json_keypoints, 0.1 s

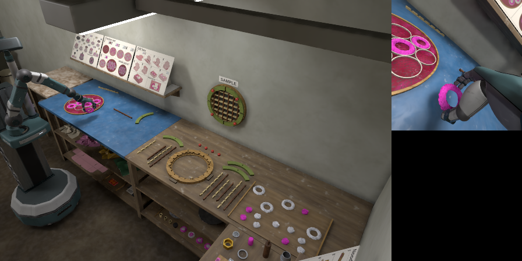R 166 544 91, 0 -1 -100, 21 98 -1, 66, tips 16 7 125, 24 87 125, 6 88 125. Base. Camera 2184 -585 1393, -49 64 -59, 80 60 -1
{"arm": {"points": [166.1, 544.7, 211.2, 157.2, 501.9, 91.5, 175.6, 586.1, 91.0], "thumb": [15.6, 6.6, 124.5], "index": [24.1, 87.3, 125.2], "middle": [6.4, 88.2, 125.4]}, "base": [0.0, 0.0, 0.000]}

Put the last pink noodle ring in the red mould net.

{"arm": {"points": [118.9, 563.6, 206.2, 114.2, 528.0, 86.3, 123.4, 598.9, 86.1], "thumb": [15.8, 16.3, 124.7], "index": [23.5, 82.6, 125.6], "middle": [6.3, 83.5, 125.1]}, "base": [-0.2, 0.0, 0.000]}
